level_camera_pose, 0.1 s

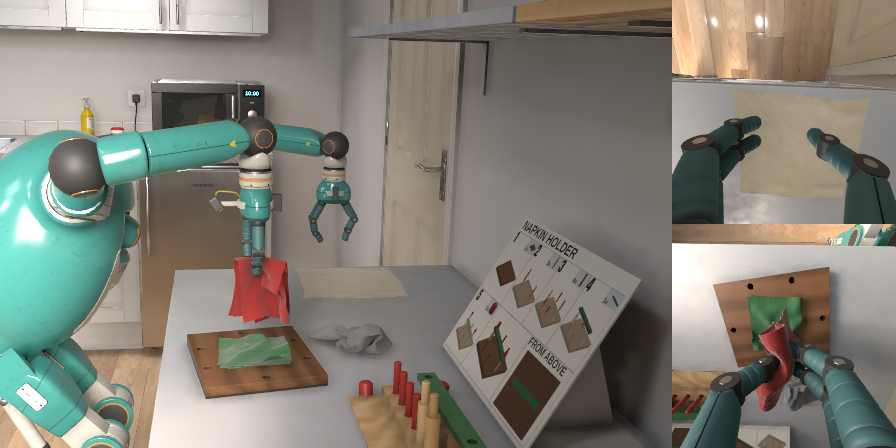R -135 379 1319, 0 100 0, -23 0 97, 0, tips 0 -8 146, 12 6 147, -12 7 147. L 3 461 1917, 0 100 1, 99 0 15, 50, tips 0 34 145, 12 -33 147, -12 -33 147. Base. Camera 559, 1 22 98, 100 -3 0
R466595580500600500477500597000t500500500i500500500m500500500 L501615729500600501599500515050t500500500i500500500m500500500 B500500500

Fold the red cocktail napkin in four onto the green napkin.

R468595568501600499479501598000t500517491i500487494m500486494
